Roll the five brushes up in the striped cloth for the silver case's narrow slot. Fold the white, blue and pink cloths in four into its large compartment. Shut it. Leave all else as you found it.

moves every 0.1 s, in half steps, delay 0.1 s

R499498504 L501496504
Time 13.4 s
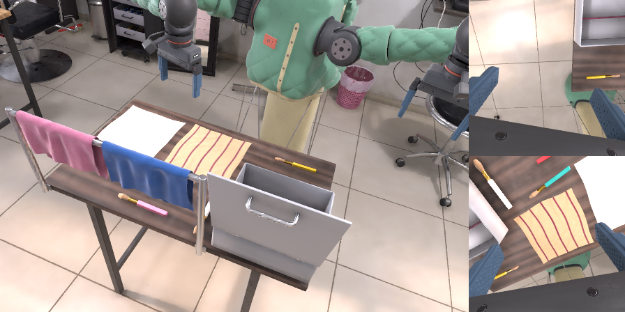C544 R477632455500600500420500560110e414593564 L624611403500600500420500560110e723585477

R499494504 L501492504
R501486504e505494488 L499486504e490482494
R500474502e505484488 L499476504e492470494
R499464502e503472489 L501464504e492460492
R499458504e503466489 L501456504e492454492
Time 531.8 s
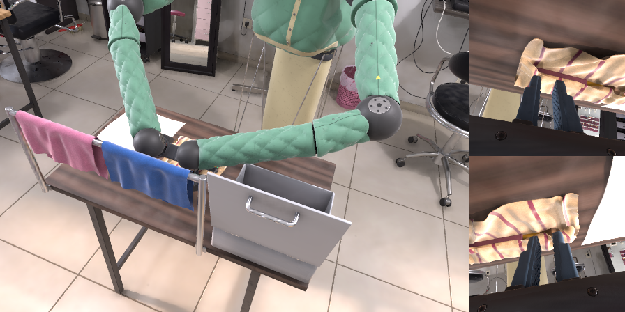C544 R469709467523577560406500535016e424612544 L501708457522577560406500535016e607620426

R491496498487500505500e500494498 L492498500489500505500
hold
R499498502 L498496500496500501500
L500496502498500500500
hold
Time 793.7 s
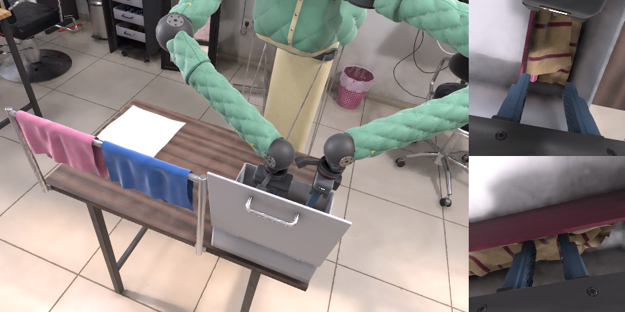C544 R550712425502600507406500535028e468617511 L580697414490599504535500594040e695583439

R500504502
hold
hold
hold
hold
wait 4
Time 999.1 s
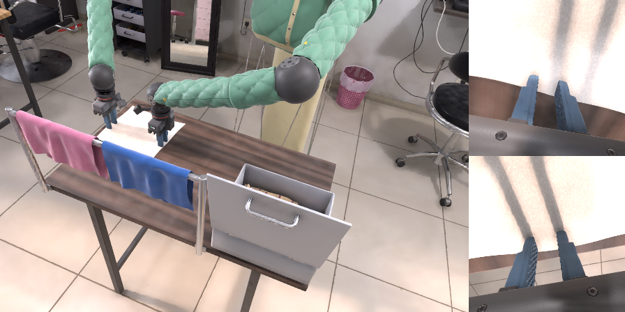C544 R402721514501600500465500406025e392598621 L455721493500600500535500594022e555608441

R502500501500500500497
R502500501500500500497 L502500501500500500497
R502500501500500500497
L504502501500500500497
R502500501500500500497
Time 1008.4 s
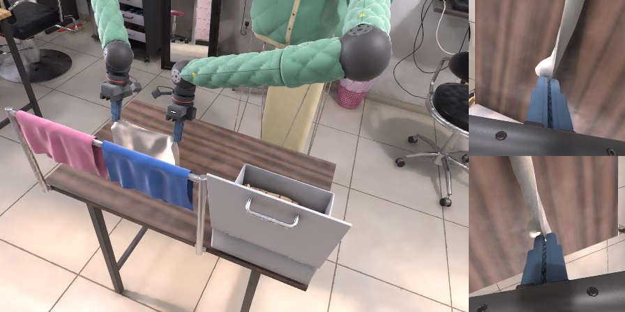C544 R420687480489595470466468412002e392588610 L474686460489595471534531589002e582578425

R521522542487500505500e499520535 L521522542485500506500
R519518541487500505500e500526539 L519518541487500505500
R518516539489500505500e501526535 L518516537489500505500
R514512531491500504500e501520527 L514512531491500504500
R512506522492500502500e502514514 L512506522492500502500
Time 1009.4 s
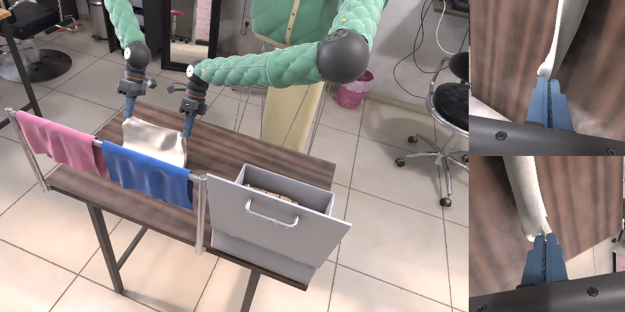C544 R425694494484588456468453418002e392594626 L479694474483588456531547582002e574584428

R503496503
R503498503 L503498503
R507502513497500503500 L507502513497500503500
R513506526493500504500 L513506526493500504500
R516512539491500504500 L518510537491500504500
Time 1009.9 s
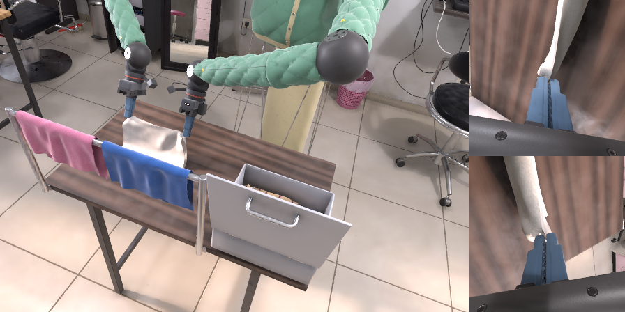C544 R426694495483588455468452418002e392595627 L480694475483588455531548582002e573584428

R520516545489500505500 L518514545487500505500
R520518545487500505500 L518518547487500505500e460530521
R520522546487500505500 L520524546486500503500e455530524
R519524543487498505500 L519526543486500503500e456530524
R519528541487500505500 L519528541487500505500
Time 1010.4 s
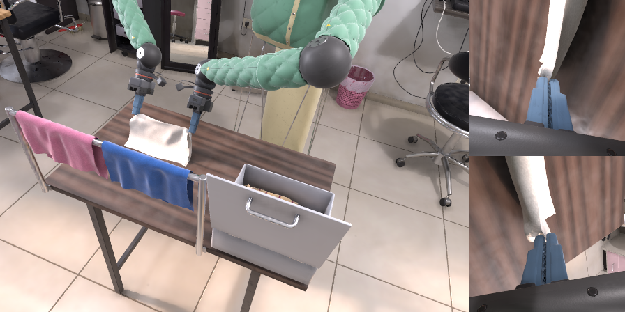C544 R429698505480583447470444423002e393601640 L483698485480582447529557577002e565590432

R518530539485500506500 L518530539487500505500
R518532539485500506500 L518532539487500505500
R518532537487500505500 L518532537487500505500
R518534537489500505500 L518536537487500505500e461546533
R515534535489500505500 L515534533487498505500e461542533
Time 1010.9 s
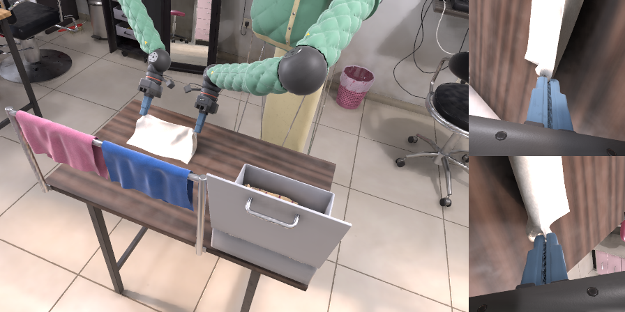C544 R434708517476574437474432431002e396609651 L488707496476574437526567569002e556601439

R515534533489500505500 L515534533488500503500
R514526530491500504500e508518515 L514526530492500502500
R513520526 L513522526
R512516522498500500500 L511516520499500502500
R508510516498500500500 L510510516498500500500
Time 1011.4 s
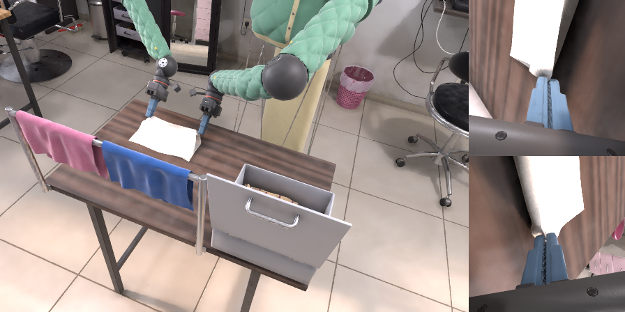C544 R437716525474567431476426437002e399615657 L491716504474568431524574563002e548611446

L506502509498500500500
R503500503 L503500503
hold
hold
hold
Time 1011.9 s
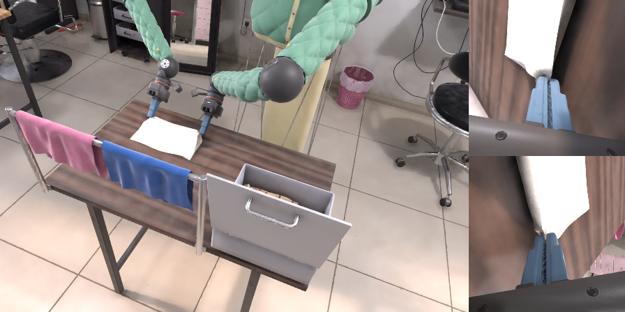C544 R438718527474567430476426438002e399616659 L492718507474567430524574562002e547613447

hold
R502496500500500500512 L502496501500500500512
hold
hold
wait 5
R507490511 L507488513
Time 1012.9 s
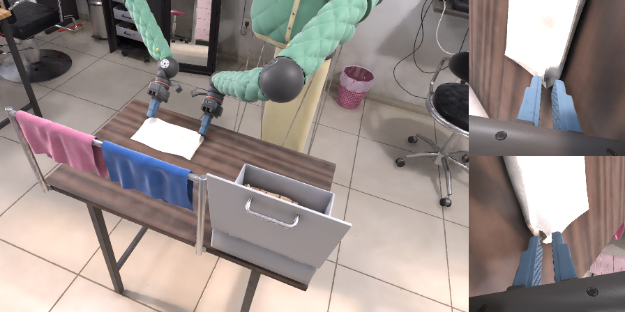C544 R438718527474567430476426438014e399616659 L492718507474567430524574563014e547613447

R511482520 L513476526
R512476524 L513468528502498501500
R510472524 L509464520507496502500e501488496
R506468517506500499500 L505460511513492503500
R500464508511500495500 L501456504519488503500
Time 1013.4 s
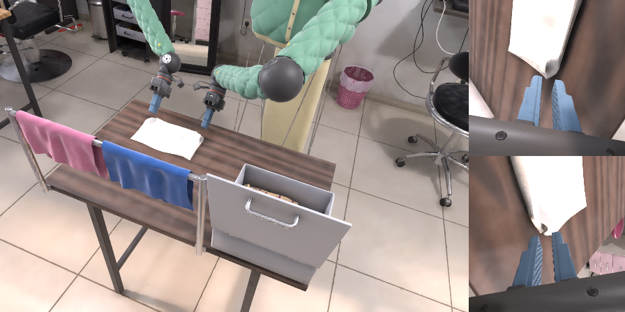C544 R439714532474567430476426438014e400613664 L494712511474568432522573565014e547612447

R493458504517500494500 L498454499524484504500
R485454506521500493500 L494454500528482505500
R479450507523500492500 L492460502528482505500e544496472
R477450508523500492500 L490468502528480505500e542500477
R479452505521500493500 L490476501522476507500e533512485
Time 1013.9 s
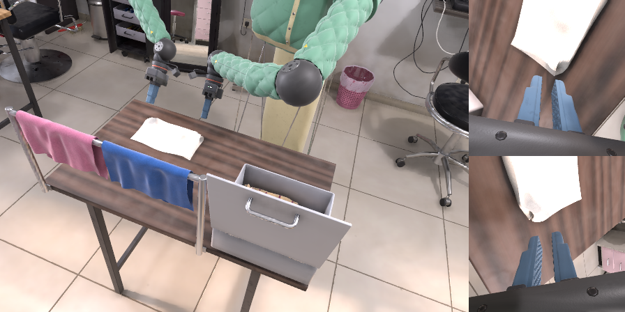C544 R436703533478578442472437427014e398603666 L492701512480581445509557581014e558610439

R482454503519500493500 L492482500518472506500e523520494
R483454498517500494500 L492484500516468504500
R483456492515500494500 L489484499514468505500
R482458488515500494500 L487486497514468505500
R479456483515500494500e489472472 L487488499514468505500
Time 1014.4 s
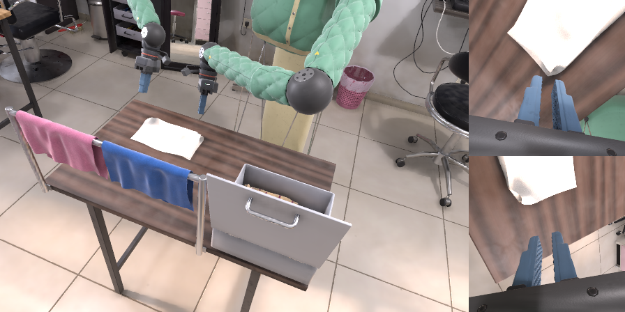C544 R431693534483587454469451419014e397594665 L489697512488588455487544589014e565615437

R478456479513500495500 L488488501514468505500
R477454475513500495500 L484488502514468505500
R476458471516500496500 L482488503514468505500
R475456465515500494500 L482486501516468504500e505522505
R475458459513500495500 L482490501516468504500e505520505
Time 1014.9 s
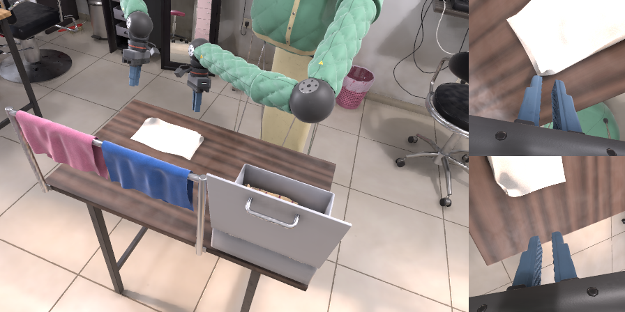C544 R424681527488594467467465413014e395587659 L484694512497594465457530585014e568622438

R473458457513500495500 L480490501514468507500
R472458454516500496500 L478490502514468507500
R471458450516500496500e487478427 L478490504514468505500
R472460447513500495500 L476492502514470505500
R470462446513500495500 L476494502514470505500
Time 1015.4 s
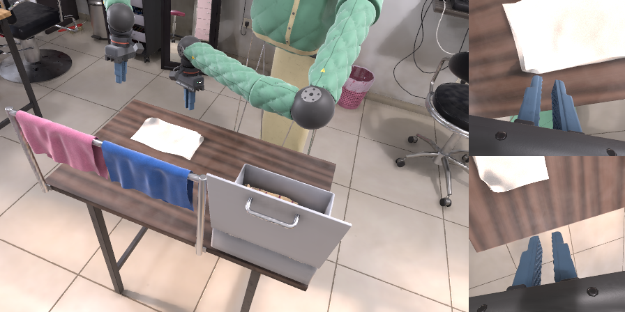C544 R417672517492597478465477409014e392582645 L479692512501597477434518573014e570628439

R469464444514500497500 L476494502514470505500
R473466443514500497500 L476492502514472505500
R476468446512500497500e499488422 L476494504512474505500
R477472450510500498500e500490428 L478496504509476504500
R480476455508500498500e502494434 L482496503509480504500e494512508
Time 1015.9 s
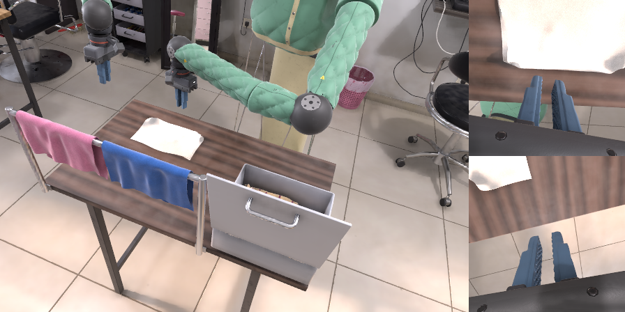C544 R408662500497600491465491407014e391578627 L471691512502600491415506552014e571634442

R484478461507500496500e503498437 L484498502509482504500e496514507
R485480467506500499500e504498443 L486494502507486502500e496514507
R488484470506500499500 L488496503505488503500
R492488475 L490496502504490501500
R495488481504500499500 L494498501504492501500
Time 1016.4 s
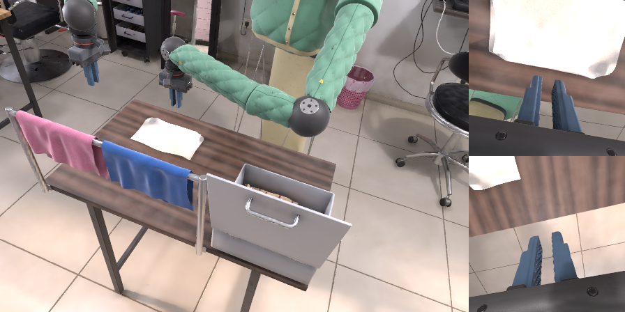C544 R403658491499600498465497407014e391575615 L466690513501600498408502540014e570638444

R498492490 L498498500
hold
hold
hold
hold
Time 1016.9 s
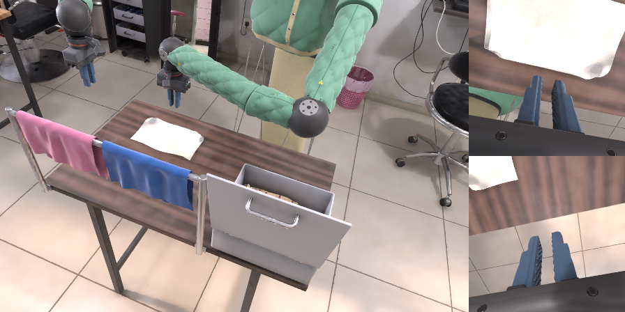C544 R402657487500600500465500406014e392575611 L465690513500600500406500535014e570639444

L498510492500500500526
L493524481
L489540472
L488548468
L489554472
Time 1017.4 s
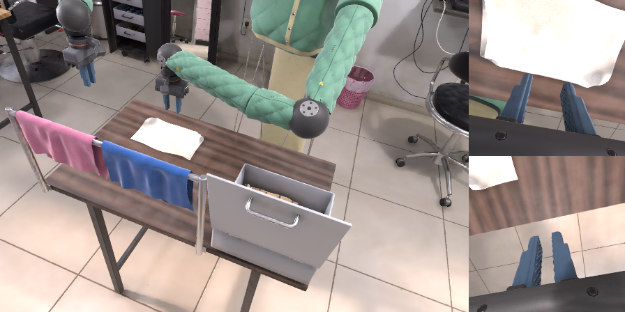C544 R402657487500600500465500406014e392575611 L463696509500600500406500535040e571640445

L490556476e499516511
L494558485e499518513
L498558490e500522515
L501558496e500526516
L501552496e498524515
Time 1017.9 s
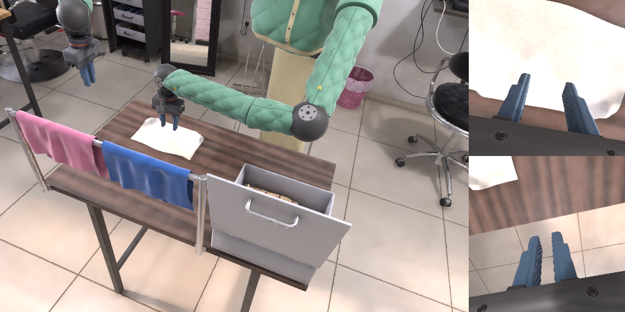C544 R402657487500600500465500406014e392575611 L460712504501600500407501536040e573645447

L502542500
L502528500
L502512500
hold
hold
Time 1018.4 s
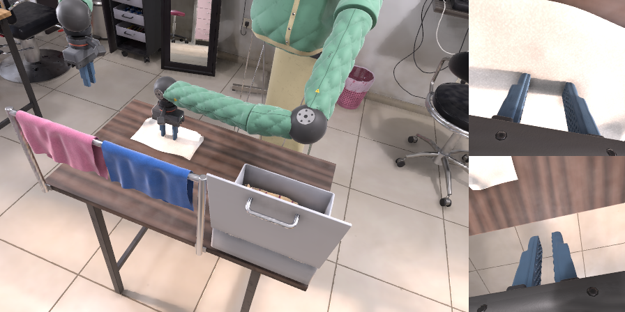C544 R402657487500600500465500406014e392575611 L460721503500600500406500535040e573649449

L504500499
L504500499500500500497
hold
hold
L502500500500500500497
hold
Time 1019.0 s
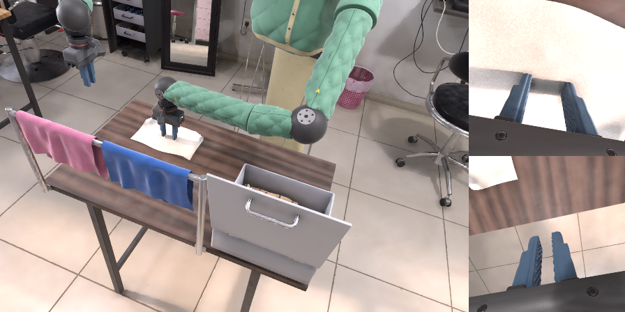C544 R402657487500600500465500406014e392575611 L460721503500600500407500536037e573649449

L502500501500500500497
hold
L504500501498500500497
hold
L504500499500500500497
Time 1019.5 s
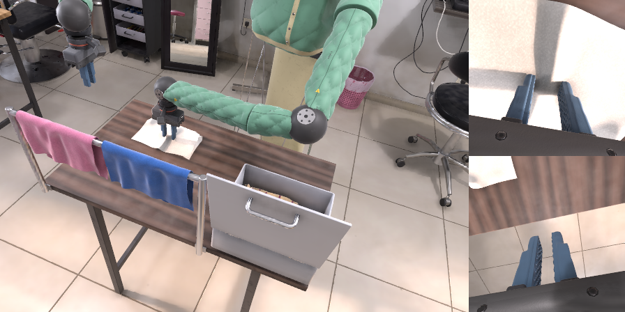C544 R402657487500600500465500406014e392575611 L460721503500600500407500536029e573649449

hold
L504500501500500500497
hold
L502500501500500500497
hold
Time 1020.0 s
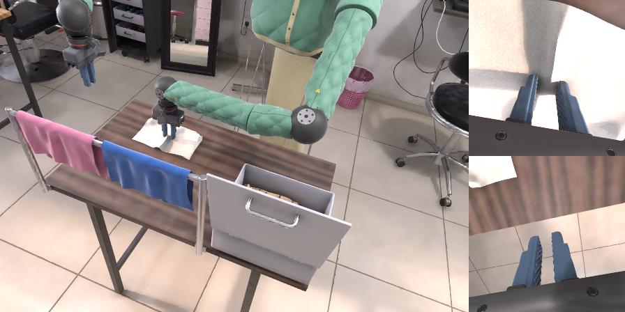C544 R402657487500600500465500406014e392575611 L460721503500600499407500536024e573649449

L504500501500498500497
hold
L504500499500500500497
hold
L502500501500500500497
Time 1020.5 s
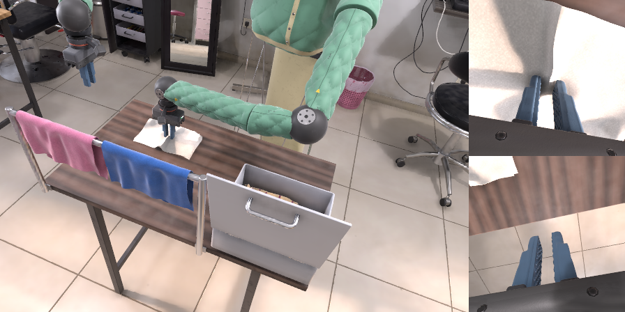C544 R402657487500600500465500406014e392575611 L460721503500600499406500535016e573649449

hold
L502500501502500500497
hold
L504500501500500500497
hold
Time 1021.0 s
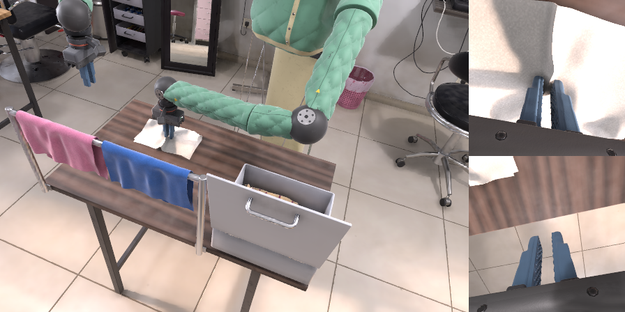C544 R402657487500600500465500406014e392575611 L460721503500600500406500535011e573649449

L504500501500500500497
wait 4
L502500501500500500507
hold
hold
hold
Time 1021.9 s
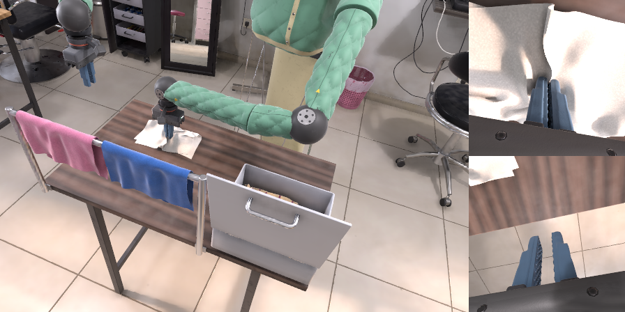C544 R402657487500600500465500406014e392575611 L460721503500600500406500535002e573649449

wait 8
L504490501
L504480501
L502470500
R504496501 L502466501
L502464501e486482495
L502464500
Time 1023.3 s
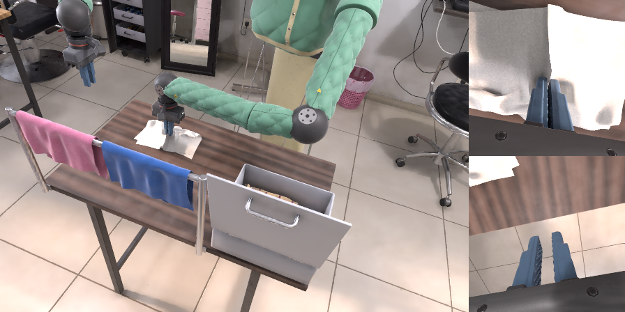C544 R402657487500600500465500406014e392575611 L460717503500600500406500535002e574648448

L502470500
L502478501
L502486501
hold
hold
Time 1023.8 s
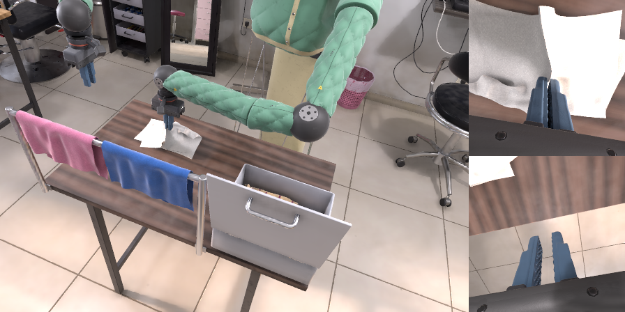C544 R402657487500600500465500406014e392575611 L460710503500600500406500535002e573645446

hold
hold
L502508500
L502518500
L502524501
L502526501
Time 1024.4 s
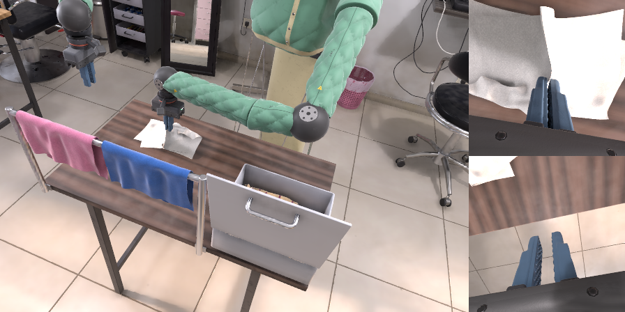C544 R402657487500600500465500406014e392575611 L460712503500600500406500535002e573645447

L502530501
L502530501
L502524500
L504516499
L504508501
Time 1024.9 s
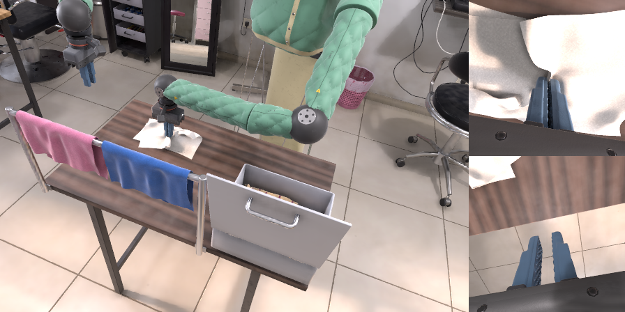C544 R402657487500600500465500406014e392575611 L460720503500600500406500535002e573649449

hold
L502500501
hold
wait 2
L502500501500500500540
L502500501500500500540
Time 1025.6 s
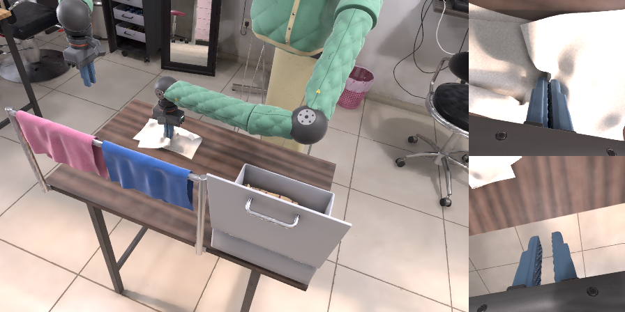C544 R402657487500600500465500406014e392575611 L460721503500600500406500535002e574650449

L502500501500500500540
L504498501500500500524
hold
L504500499
hold
hold
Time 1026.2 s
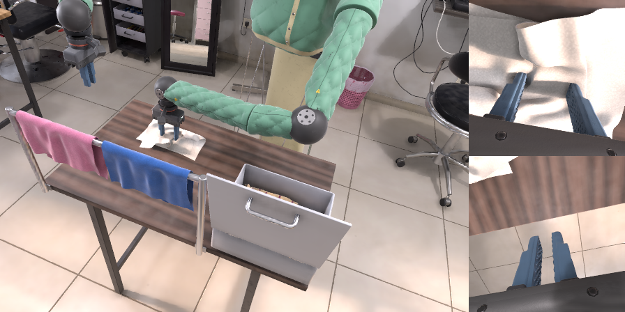C544 R402657487500600500465500406014e392575611 L460721503500600500406500535049e574650449

hold
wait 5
R505500505500500500536 L502482501e489490499
R506506509 L502462501
R507508513 L502444500
R510510516 L504436499
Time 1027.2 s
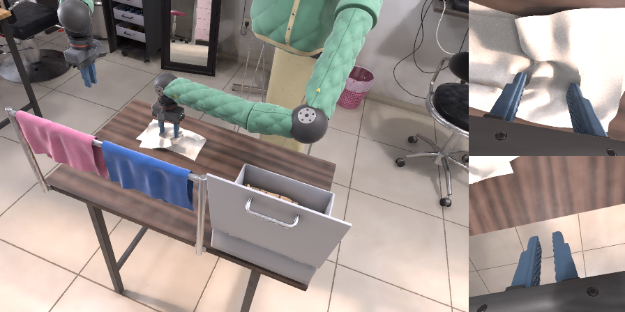C544 R402658488500600500465500406026e392575612 L460717503500600500406500535050e573648448

R513512519 L504440501500504500500
R514516523 L504448501500512500500
R517518525 L509456502500522500500e489470488
R519520526 L515462502500530500500
R523518525 L525466502500534500500
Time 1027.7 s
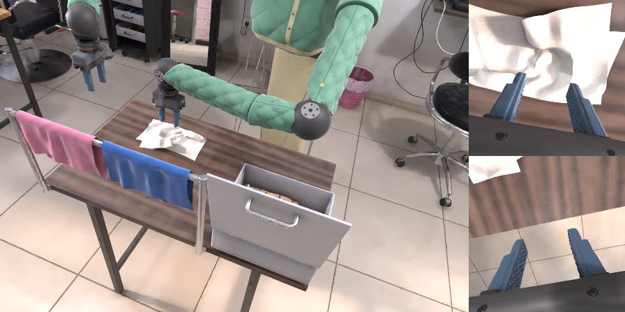C544 R405663494500600500465500406050e391577616 L461703503500600499411500546050e573641445

R525518527 L531468500500534500500
R525518527e499510502 L537472501500534498500
R523520527e499508504 L540476502501536498500
R525518525 L542478502502536500500
R525520527 L541482500500534500500
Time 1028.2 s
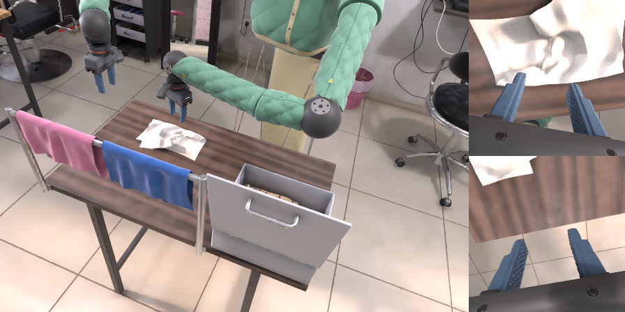C544 R411669501500600500465500406050e391579621 L470696503500600500430500572050e577634439

R525520525 L539484500500534500500e516476483
R521520526 L539486498500534500500
R523518525 L534488497500534500500
R525520525 L532490496500534500500
R525520525 L530488495500536500500
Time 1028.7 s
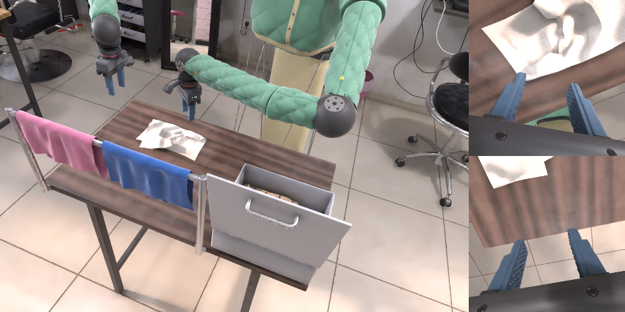C544 R416675507500600500465500406050e391581626 L479693503500600500456500590050e584629434

R525520525 L528490495500536498500
R525520525 L526492495500534498500
R525522525e500508500 L524494496500534500500
R525522525 L524492496500534500500
R524520523 L523492494500534500500
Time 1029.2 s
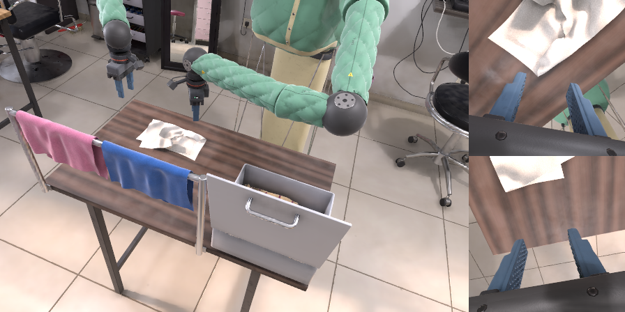C544 R422681514500600500465500406050e391584629 L485692502500600500487500599050e588624431

R524518523 L523494494500534500500
R524518521 L521496495500532500500
R523516519 L517494496500528500500e504482493
R521514517 L516494496500526500500
R517514516 L514496497500524500500
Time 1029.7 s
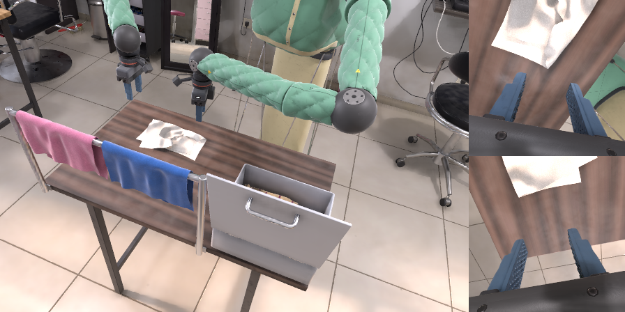C544 R427686519500600500465500406050e391586632 L490691500500600500513500599050e592619429

R516512514 L514498498500520500500
R515508511 L512496497500516500500
R515506509 L512496497500514500500
R510504508 L510498498500512500500
R508502506 L506498500500510500500
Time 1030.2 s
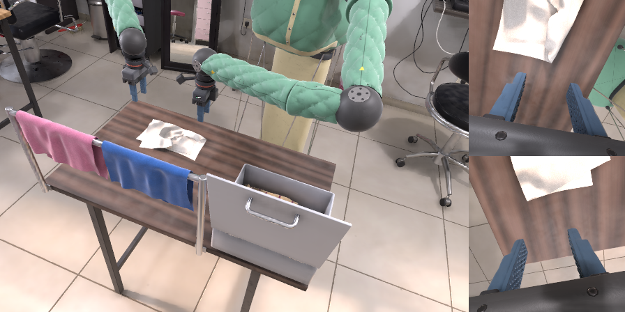C544 R431690522500600500465500406050e391588633 L493690500500600500531500595050e594617427

hold
R504498501
hold
hold
R515516500 L506516500
R525536502e500516469 L508536500
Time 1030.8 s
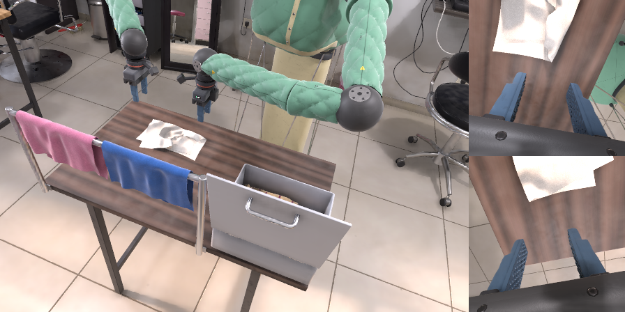C544 R431691523500600500465500406050e391589633 L493690500500600500535500594050e594616427

R534548504 L511550501
R536550503 L511552501
R533548502 L509548504
R525536502 L507534502
R515518502 L505518503
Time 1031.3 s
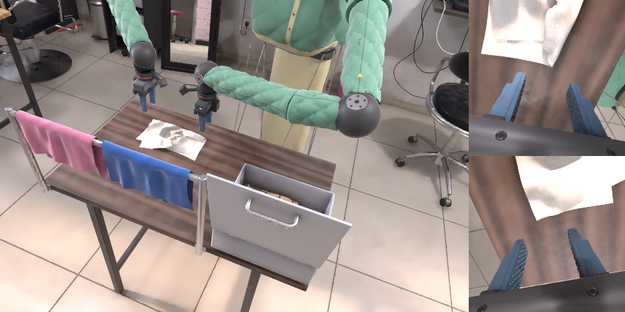C544 R439703523500600500465500406050e391594627 L495703500500600500535500594050e596623429

L504506501
hold
hold
R501498481500498500497 L492496492500498500497e490494501
R500498461500496500500 L481496482500496500500e486494502
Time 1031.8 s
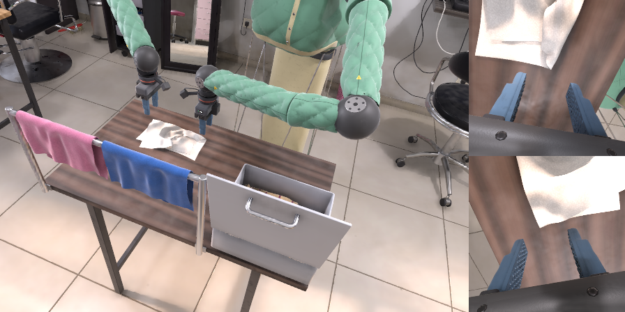C544 R440706523500600500465500406050e392596627 L495706500500600500535500594050e596625429

R497498441500494500500 L473498474500492500500e484496502
R497500431500492502497 L467502469500490500497
R497500424499490502500 L464504466500490500500
R498500426498490500497e509504423 L465506468500490500497
R498502435500490500500e511506429 L470506473500490502500
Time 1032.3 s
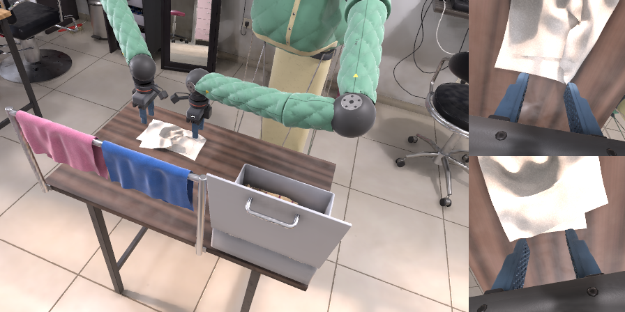C544 R439706508500600500471500404044e393597612 L487706493500600500529500596044e593624430

R497504441500490500497e512510435 L474506478499488502497
R498508451498490500500 L481510482498488500500
R498508461498490500497 L487514489500490500497
R501510473500490500500 L494516493500492500500
R502512483500490502497 L500520498500494502497
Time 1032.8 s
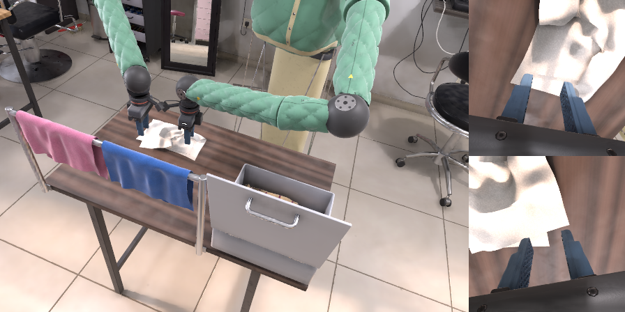C544 R438709493501600500480500402035e395598599 L481710487500600500519500598035e590625431

R502522491 L502528500
R503532497498498500497 L504534501500500500497
R502538501 L504532501
R500538502 L502528501
R502532501 L502522500
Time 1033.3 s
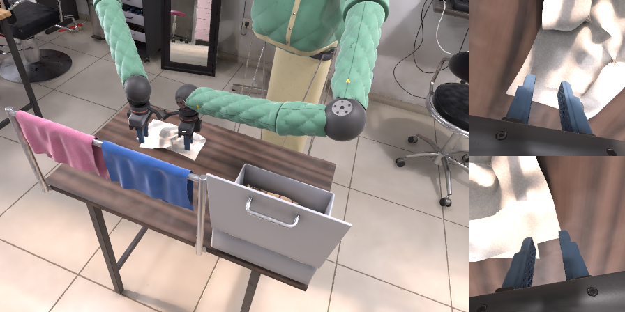C544 R438716490500600499484500401029e397602595 L480717487500600500517500599029e590630433

R502520500 L502516501
R502508500
R502502501 L502500501498500500497
L502502500500500500496
hold
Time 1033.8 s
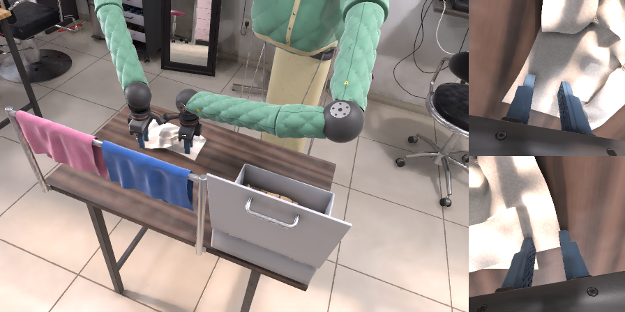C544 R438721490500600499484499401029e397605594 L480721487500600500517500599027e590632434

L502500500500500500503
hold
hold
hold
R502500501500498500497 L502500501500500500497
hold
